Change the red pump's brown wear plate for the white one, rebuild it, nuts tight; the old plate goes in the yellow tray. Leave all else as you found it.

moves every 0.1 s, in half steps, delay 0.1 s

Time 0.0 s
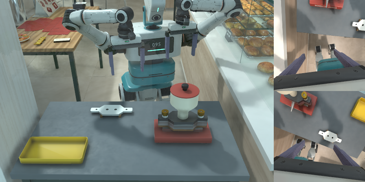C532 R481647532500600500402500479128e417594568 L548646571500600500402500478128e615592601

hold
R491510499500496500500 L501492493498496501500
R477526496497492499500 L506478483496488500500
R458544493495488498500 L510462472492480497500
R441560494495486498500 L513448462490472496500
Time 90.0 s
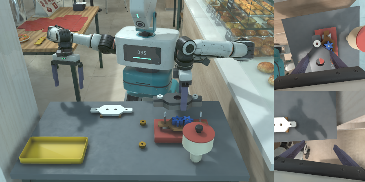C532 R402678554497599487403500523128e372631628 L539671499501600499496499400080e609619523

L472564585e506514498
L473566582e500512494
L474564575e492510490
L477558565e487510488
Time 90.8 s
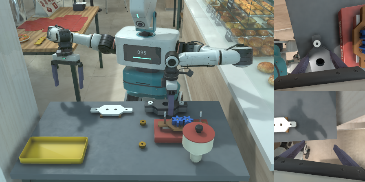C532 R402678554497599487403500523128e372631628 L532695523501600500496500400080e606624519

L500512500
hold
hold
hold
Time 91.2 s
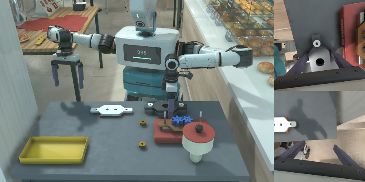C532 R402678554497599487403500523128e372631628 L531698523500600500496500400100e606625519

hold
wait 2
L500478500
L500454500
L500428496
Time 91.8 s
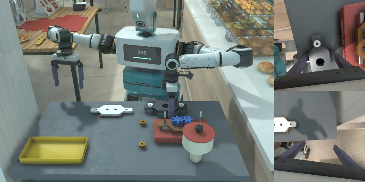C532 R402678554497599487403500523128e372631628 L532696523500600500496500400100e607624520

L503414486
L509424458
L515444429e503488507
L519454413e499492503
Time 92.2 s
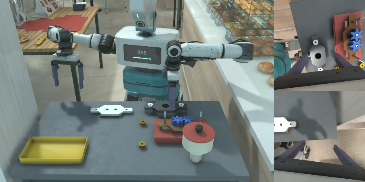C532 R402678554497599487403500523128e372631628 L532680518500600500496500400100e607620522

L520458410e492496497
L517460409e487492494
L517462409
L517464415
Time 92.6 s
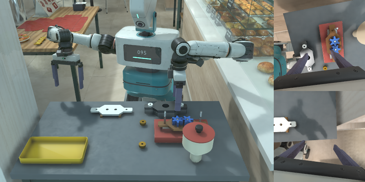C532 R402678554497599487403500523128e372631628 L536670499500600501496501400100e606618522

L517472424
L512494443
L507514465
L504520483
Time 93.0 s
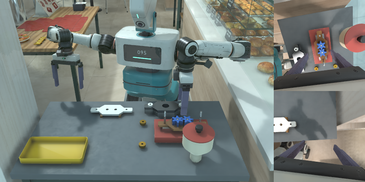C532 R402678554497599487403500523128e372631628 L540665483500600501496501400100e602617519

L501514493
L499508498
L500504500
hold
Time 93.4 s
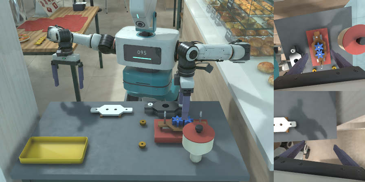C532 R402678554497599487403500523128e372631628 L540668481500600500496500400100e602619519

hold
L498502501
hold
hold
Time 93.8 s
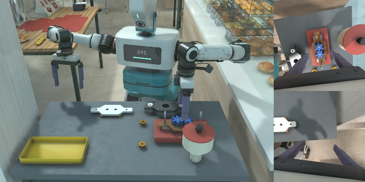C532 R402678554497599487403500523128e372631628 L540668481500600500496500400100e602619519

hold
L500524500
L500550500
L500566500
L500568500
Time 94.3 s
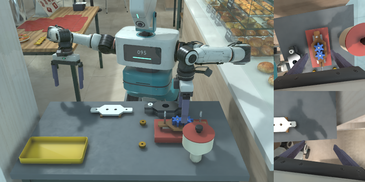C532 R402678554497599487403500523128e372631628 L540673481500600500496500400100e603621518

L500554500
L500532500500500500467e504506500
L500514500
L500504500
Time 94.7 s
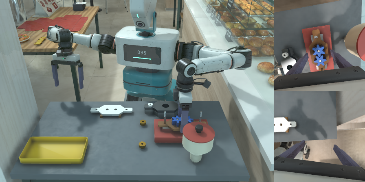C532 R402678554497599487403500523128e372631628 L540685481500600500496500400100e605625518

L500502500
hold
hold
hold
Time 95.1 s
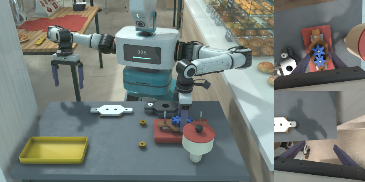C532 R402678554497599487403500523128e372631628 L540686481500600500496500400079e605625518

hold
L500482500
L500462500
L500444500
L500438500
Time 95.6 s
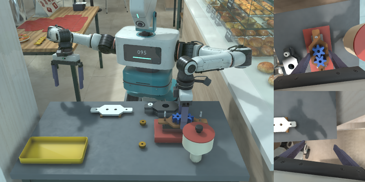C532 R402678554497599487403500523128e372631628 L540680481500600500496500400079e605624518

L500436500
L500442500
L498456501
L500472500
